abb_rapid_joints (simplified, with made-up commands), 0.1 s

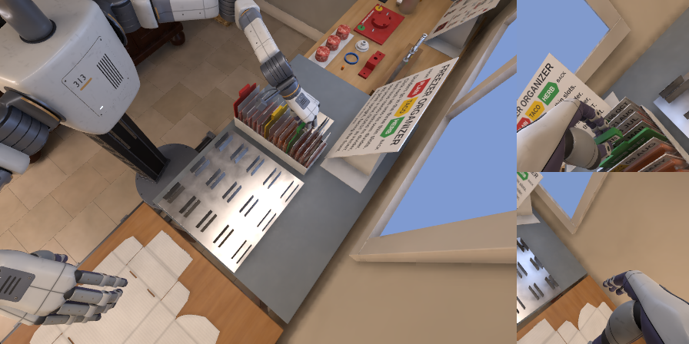R joints 108 78 -63 109 -91 100 -150, 450 -401 465, 0 0 -100, 100 0 0, 96, tips 15 -12 123, 21 106 124, 4 106 125, -13 107 122, -28 104 102. L joints 84 39 -84 87 55 -62 34, 693 183 205, 11 15 -98, -95 31 -6, 6, tips 15 -37 124, 24 -58 125, 7 -59 124, -10 -43 56, -22 -42 51. Torso joints 710. Base. Camera 707 -277 906, -12 33 -94, 93 37 1
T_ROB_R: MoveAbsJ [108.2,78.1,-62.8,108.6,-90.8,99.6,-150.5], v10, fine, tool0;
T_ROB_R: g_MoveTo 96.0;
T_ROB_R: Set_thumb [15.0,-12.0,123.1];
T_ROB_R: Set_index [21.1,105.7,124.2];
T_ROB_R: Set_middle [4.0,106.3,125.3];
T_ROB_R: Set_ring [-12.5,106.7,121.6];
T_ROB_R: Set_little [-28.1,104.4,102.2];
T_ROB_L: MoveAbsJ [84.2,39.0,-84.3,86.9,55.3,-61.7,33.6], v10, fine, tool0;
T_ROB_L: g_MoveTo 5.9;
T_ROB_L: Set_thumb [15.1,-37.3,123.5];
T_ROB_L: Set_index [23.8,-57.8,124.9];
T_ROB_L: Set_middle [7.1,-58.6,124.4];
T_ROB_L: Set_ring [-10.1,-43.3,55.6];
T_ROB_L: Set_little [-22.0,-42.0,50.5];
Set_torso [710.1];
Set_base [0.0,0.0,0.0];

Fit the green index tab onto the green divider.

T_ROB_R: Set_thumb [14.9,-12.0,123.1];
T_ROB_L: MoveAbsJ [82.8,39.9,-84.4,87.8,55.1,-60.6,33.8], v100, fine, tool0;
T_ROB_L: g_MoveTo 0.0;
T_ROB_L: Set_thumb [18.1,-59.3,114.6];
T_ROB_L: Set_index [21.5,-46.6,120.6];
T_ROB_L: Set_middle [5.9,-47.5,119.3];
T_ROB_L: Set_ring [-10.2,-43.0,55.6];
T_ROB_L: Set_little [-21.3,-41.1,51.2];
Set_base [0.0,-0.1,0.0];
